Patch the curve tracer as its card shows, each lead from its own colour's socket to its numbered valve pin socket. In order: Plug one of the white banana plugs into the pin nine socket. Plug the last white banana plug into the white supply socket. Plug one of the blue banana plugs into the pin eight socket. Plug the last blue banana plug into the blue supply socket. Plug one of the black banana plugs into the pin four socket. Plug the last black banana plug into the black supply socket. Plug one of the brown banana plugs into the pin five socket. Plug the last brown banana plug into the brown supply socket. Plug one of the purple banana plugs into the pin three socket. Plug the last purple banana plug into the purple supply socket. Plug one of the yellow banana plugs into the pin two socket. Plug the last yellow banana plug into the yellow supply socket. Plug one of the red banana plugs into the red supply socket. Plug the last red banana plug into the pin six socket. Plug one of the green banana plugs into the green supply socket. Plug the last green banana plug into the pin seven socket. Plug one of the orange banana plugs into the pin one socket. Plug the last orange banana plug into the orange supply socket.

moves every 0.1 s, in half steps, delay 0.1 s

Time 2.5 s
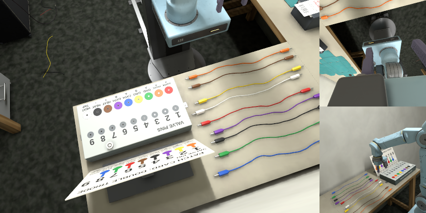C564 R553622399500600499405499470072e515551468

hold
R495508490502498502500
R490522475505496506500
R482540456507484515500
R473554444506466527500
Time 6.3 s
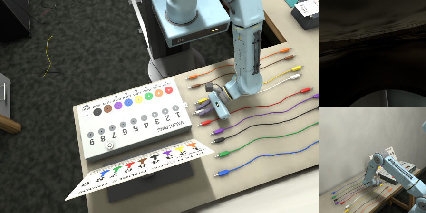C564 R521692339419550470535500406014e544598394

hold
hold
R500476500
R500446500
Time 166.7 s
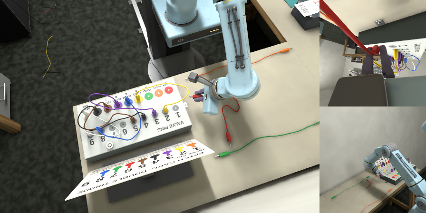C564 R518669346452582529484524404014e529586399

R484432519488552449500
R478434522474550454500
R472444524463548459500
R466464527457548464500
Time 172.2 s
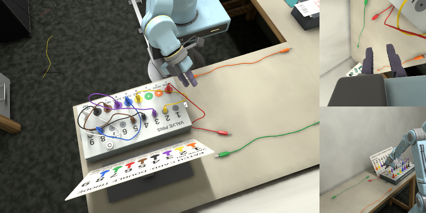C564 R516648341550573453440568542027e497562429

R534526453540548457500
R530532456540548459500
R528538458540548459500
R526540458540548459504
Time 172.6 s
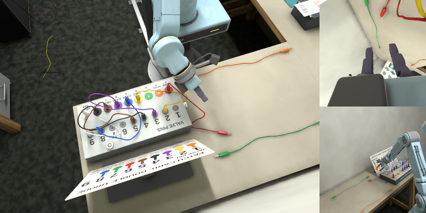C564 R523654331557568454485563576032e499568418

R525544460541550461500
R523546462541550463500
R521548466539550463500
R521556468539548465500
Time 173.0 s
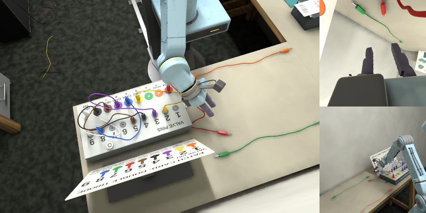C564 R529663322559565453532535588036e503576407

R521566470537542469500
R518568475528530478500
R511558485513514489500
R506540495
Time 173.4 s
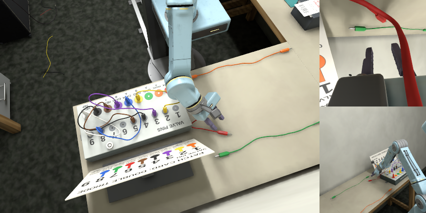C564 R533677315559564451562502578036e506586397

hold
R500502500
hold
hold
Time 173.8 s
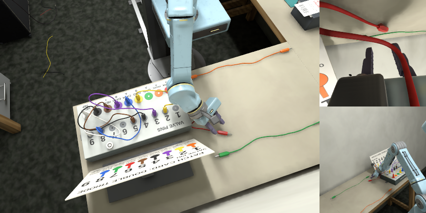C564 R534682315559564451564500577036e506589394

R512512495500502500500
R525526490500506500500
R529538490
R521540492500504500500
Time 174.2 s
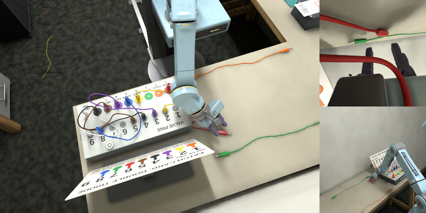C564 R538686313558564450565500576036e507591393

R510536495e497524484
R504526500500502500491
R502512504
R505504506500500502484
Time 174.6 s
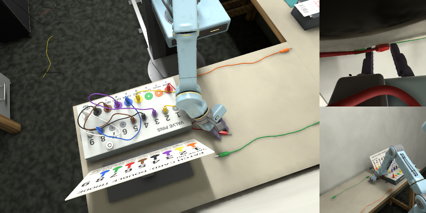C564 R540692312557564449567500574030e508596389

R507502509
R507502509
R506502504
R504502502
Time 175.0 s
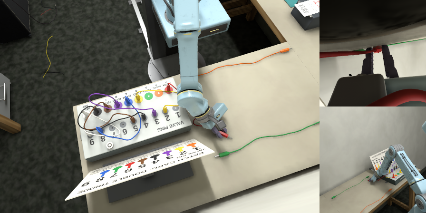C564 R541692314557564449567500574018e508595390

hold
R502502500500500500491
R502502500500500500491
R502502500500500500483
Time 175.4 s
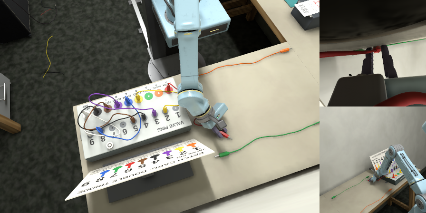C564 R541692314557564449567501574015e508595390

hold
hold
hold
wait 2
R500478500498498500500
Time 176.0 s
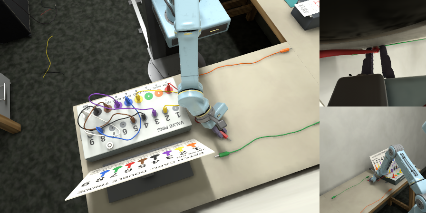C564 R541692314557564449567501574014e509595390

R498452502494496501500
R491422509479486510500
R482404519466476521500
R469404534457468531500
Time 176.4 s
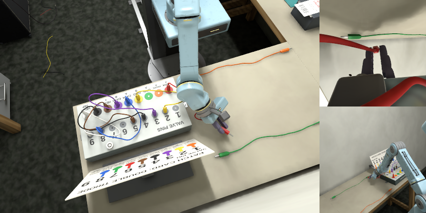C564 R540680316557562446561512579014e508589395

R460412545453464538500
R451422554452462542500
R447428560454464544500
R443432561454466544500
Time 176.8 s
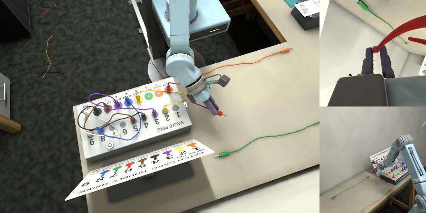C564 R531661326555558440528554579014e505574410

R439434559456466548500
R425440554457468553500
R414446547457472555500
R399462530461474557500
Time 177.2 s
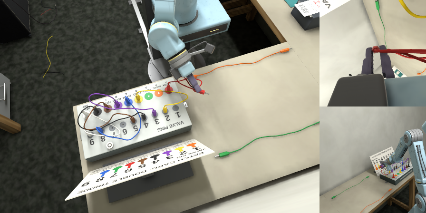C564 R516647339549557434485580558014e502562428

R384476514467474561500
R382490500473472562500
R380498494477472564500
R378502490481472565500
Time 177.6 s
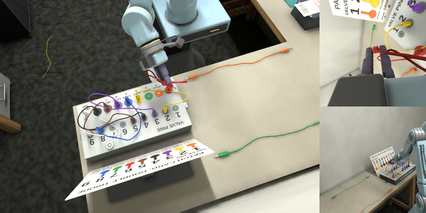C564 R491642342536560429438573530014e498559435

R383504488485470565500
R387510479489466565500
R394518467493464564500
R418534447495460560500
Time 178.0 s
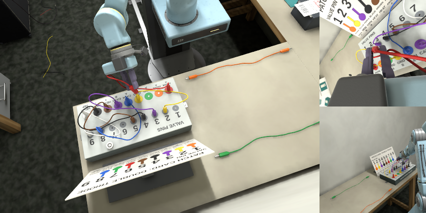C564 R465644338522568430407535504014e491562431

R443552435497456554500
R465576437503464538500
R482590452506476523500
R497580470
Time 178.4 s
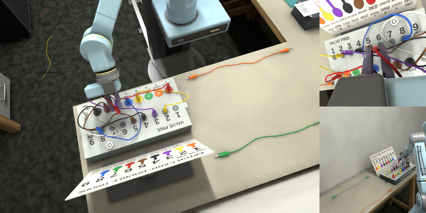C564 R453657326517575436403502476014e482573417

R503558486
R502530496500500500500
hold
hold
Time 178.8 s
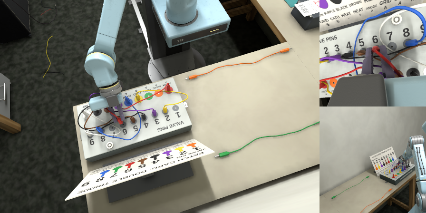C564 R453667323517576437404500473014e478580410

R502500500
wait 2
R500508502
R498514504
R498518504
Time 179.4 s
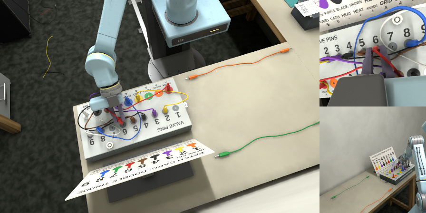C564 R453668323517576437404500473014e478580410

R500516502
R500510500
hold
hold
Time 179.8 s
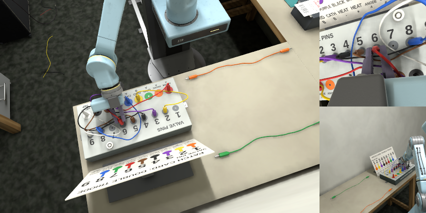C564 R453671323517576437404500473014e477581410

R500512500
R502524498
R502530496502500498500
R502530494504500498500
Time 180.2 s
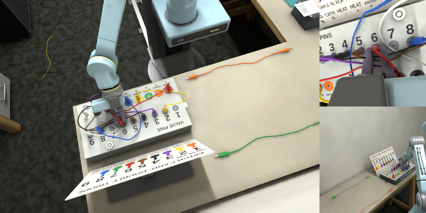C564 R453673323517576437404500473014e476582409

R502528494
hold
hold
R500510498502500500500
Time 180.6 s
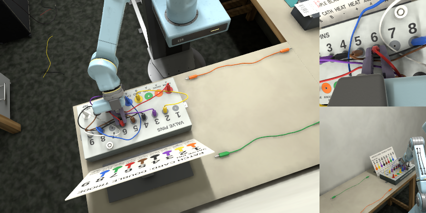C564 R453674323518576438404500473014e475583408

R500500502500500500500
R500498502
hold
hold
R500498502500500500510
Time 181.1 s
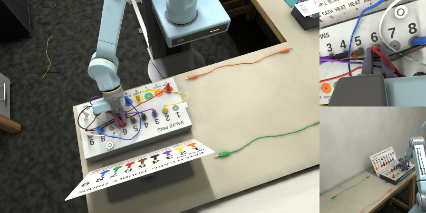C564 R453674323518576437404500473014e475583409

hold
hold
hold
R499490506
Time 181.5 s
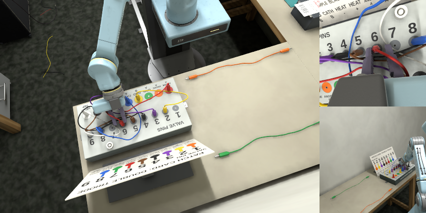C564 R453674323518576437404500473024e475583409

R499470516
R496442528500500502500
R491416539498500504500
R488398547501492510500
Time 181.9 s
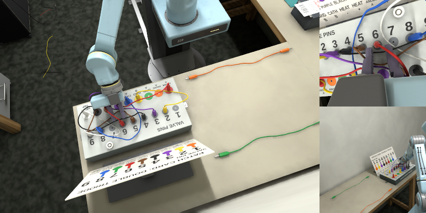C564 R453668326517576437404499473024e477578413

R486390547511482517500
R496390544518472522500
R517394540522464524500
R547414532526456524500
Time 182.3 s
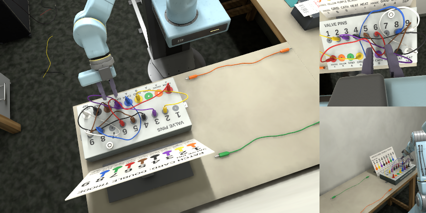C564 R451645336516581444408491461024e486567424

R589456519534450521500
R616490508538444521500
R626506503538440521500
R628512503536438523500
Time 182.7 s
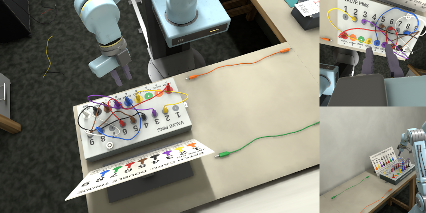C564 R468633341516594471430490429024e495564426

R624514502532438527500
R623514498526440530503
R621518492519440534500
R616528482515442539500
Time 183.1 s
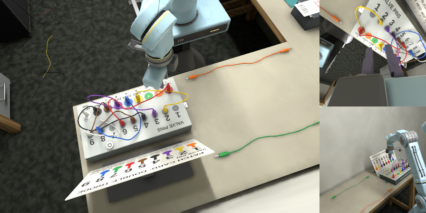C564 R495635342503600499470500405026e507566420

R605538467508446543500
R595550450502452546500
R580562436496458550500
R572568428490462553500
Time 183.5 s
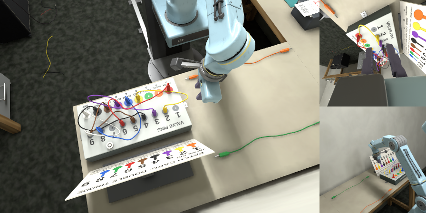C564 R518643334470596501510505401027e524573411

R568570425481466555500
R567572423475468556500
R564574425471472554500
R554578432472478548500
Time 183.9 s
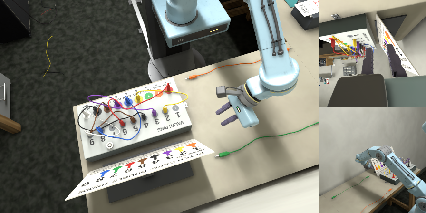C564 R534658318437574479535503406027e546590401

R541588443479484534500
R523586460488490521500
R502568478
R493544491498500502500
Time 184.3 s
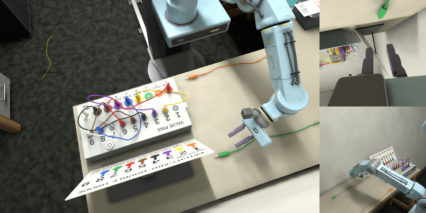C564 R544676306424551460546500411027e562612395

hold
R498506500
hold
hold
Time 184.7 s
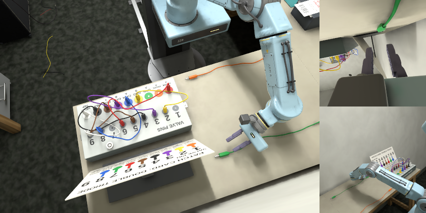C564 R544682305423550460546500411027e563616394

R487512487500502500500
R478524474500506500500
R474536470500508500500
R480540474500506500500
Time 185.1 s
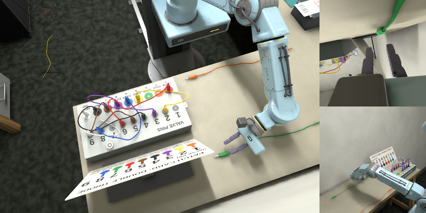C564 R541684302422550462544500410027e562620391

R487536485
R497528494500500500491
R502514496
R505508492
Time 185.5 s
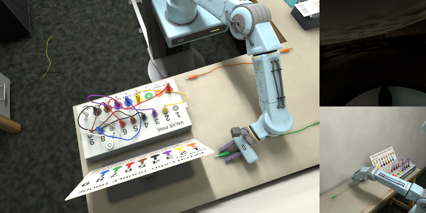C564 R538692298421550464542500409027e560629387

R505508492500500498480
hold
hold
hold
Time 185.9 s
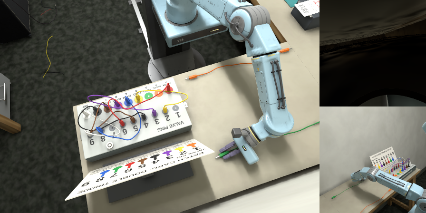C564 R539692298421550464541500409014e560631387

hold
hold
R510484501
R518456505
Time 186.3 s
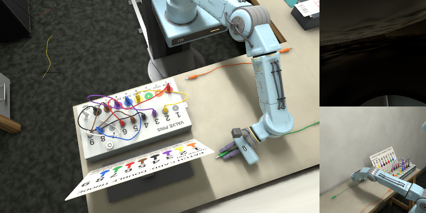C564 R539692298421550464541500409014e560631387

R516418521
R507398541504502496500
R481396561514512477500e474376542
R454408574522522456500
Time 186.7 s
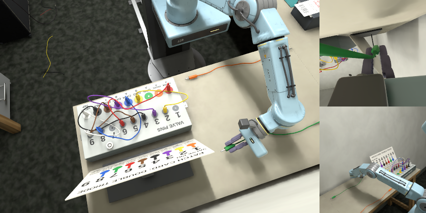C564 R542676302422551464542500409014e561617392

R437420583523528440500
R436430591520532433500
R438438597514536433500
R439440603506542430500
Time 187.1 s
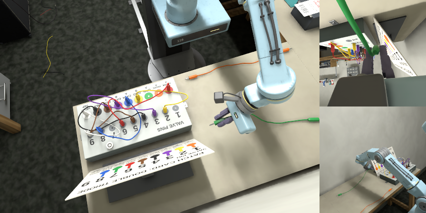C564 R530659320444582487524501403014e542588401

R439448605498544434500
R435458603491548439500
R426468592483554444500
R415478579476558450500
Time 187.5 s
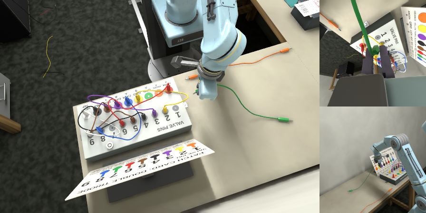C564 R516648342487599496491495401014e518566420

R408486565471560457500
R407494552471560461500
R410508543473558466500
R415522535476556470500
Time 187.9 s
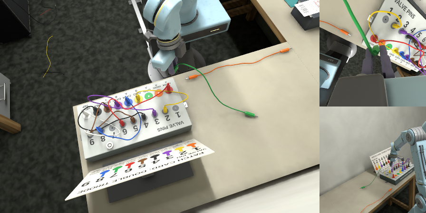C564 R497645357515595474446486417014e505557440

R426542522482554472500
R435564511488550473500
R444580495492542475500
R458590472498526482500e446540427
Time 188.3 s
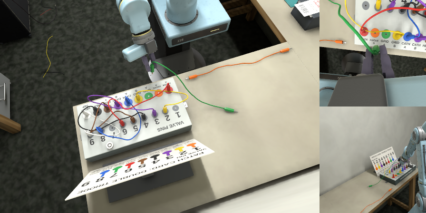C564 R480654363520586454415492447014e497557442

R476586454503512490500
R501554446
R514516453
R514500471
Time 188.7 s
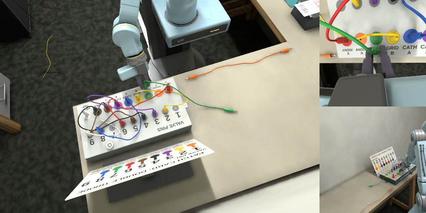C564 R474670355522585452409500458014e488566427

hold
hold
hold
hold
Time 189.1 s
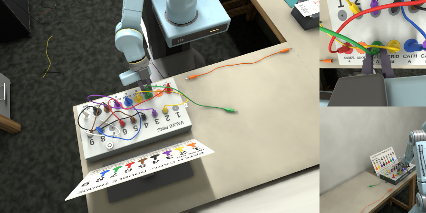C564 R476671351522585451409500458014e488566425

hold
hold
hold
R498502502
R498506504
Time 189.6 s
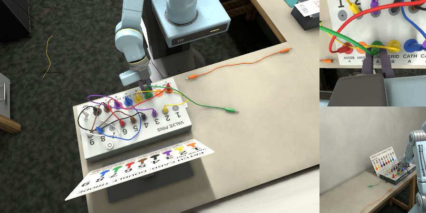C564 R476670351522585451409500458014e488566425

R500514502
R500518500
R500522500
R500524500
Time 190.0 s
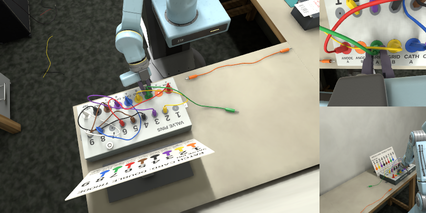C564 R476673352522585452409500458014e487567424

R500528498502500500500
R502530496504500500500
R502526496
R502520498504500498500
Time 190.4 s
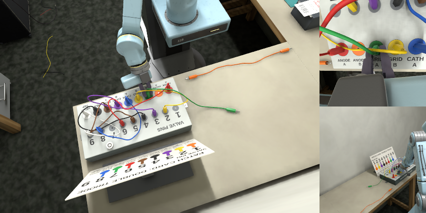C564 R476677351522585451409500458014e485569422

hold
hold
hold
hold
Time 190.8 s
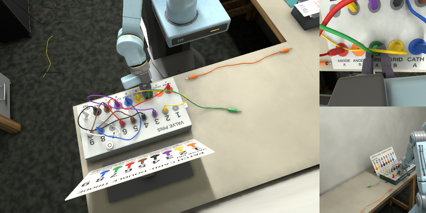C564 R476677351522585451409500458014e485569421

R500510500502500500500
R498500502
R498498502500500500500
R498498502500500500500
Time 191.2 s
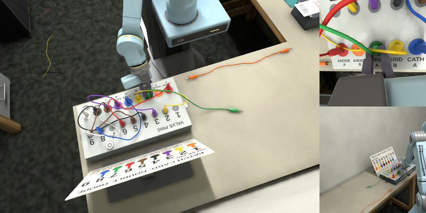C564 R476677351522585451409500458014e485569422

hold
hold
R498498502500500500510
hold
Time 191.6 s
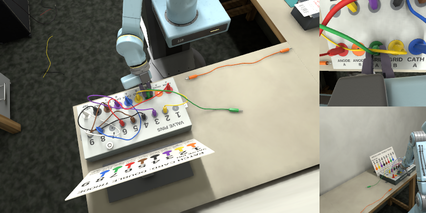C564 R476677351522584451409500458014e485569422

R498498502
hold
R498488506
R497470516
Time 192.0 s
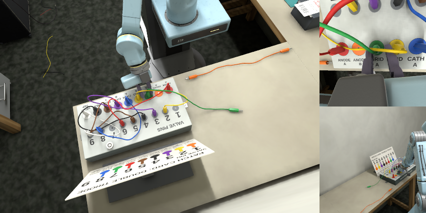C564 R476676352523584451409500458024e485569422

R494442528498506500500
R489416535494516496500
R487400537491530485500
R489392531490546471500
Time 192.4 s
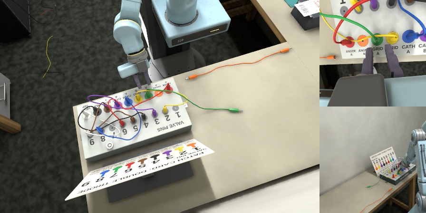C564 R474664357520583448407500464024e490562432

R500390522491554461500
R515386513492554453500
R546408498498546448500
R584446479507532440500
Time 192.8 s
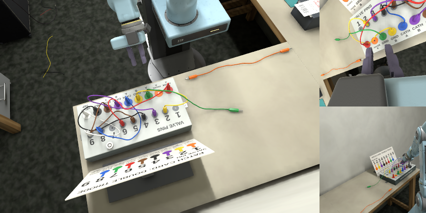C564 R475640363520573435403526500024e499554451

R607480463517524437500
R612502457525522436500
R610516459533520437500
R606526459539518439500
